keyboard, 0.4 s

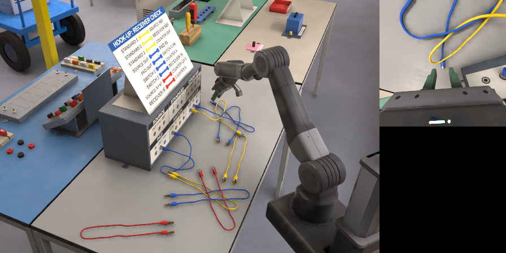R 134 1087 1699, -33 88 33, -70 0 -71, 31. Camera 1136, 0 60 80, 100 0 0

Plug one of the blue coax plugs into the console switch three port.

> a7 f16 w3 e1 x4
